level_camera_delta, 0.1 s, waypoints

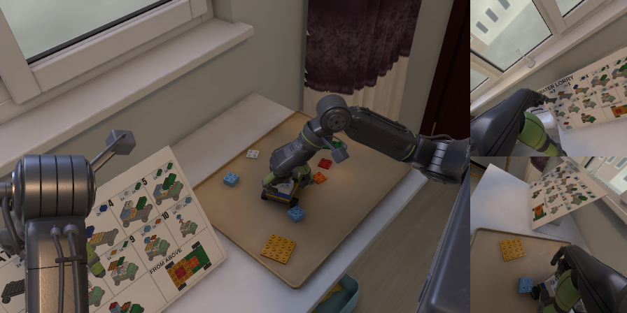R 58 748 682, 1 100 -1, -99 1 -16, 33, tips 15 14 109, 15 80 110, 7 43 74, -9 40 66, -22 39 59. L -277 469 339, 0 100 0, 84 0 -54, 96, tips 15 12 123, 21 -106 124, 4 -106 125, -13 -107 122, -28 -104 102. Base. Camera 835, -6 67 74, 100 9 0

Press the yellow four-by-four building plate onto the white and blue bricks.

R490510466499461501499t501500500i500500500m500500500r500500500l500500500 L500500500500500500500 B500499500
